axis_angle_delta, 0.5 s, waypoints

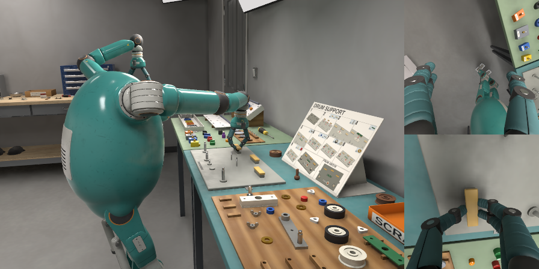R 563 11 36, -8 3 -100, -94 34 8, 15, tips 0 -15 143, 12 17 145, -12 16 146. L 260 542 326, -1 2 -100, 65 -76 -2, 126, tips 0 75 145, 12 -74 147, -12 -74 147. Base. Camera -333 -1211 469, 48 84 -24, 87 -50 -2

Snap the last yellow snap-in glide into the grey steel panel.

right position: 0.0 0.0 -1.1; rotation: -0.37 -0.72 0.58 0.1; gripper: 0.0; thumb: 0.0 3.6 -2.3; index: 0.0 -3.4 -1.9; middle: 0.0 -3.4 -1.9
left position: 0.0 0.0 0.0
base: 0.0 0.0 0.0
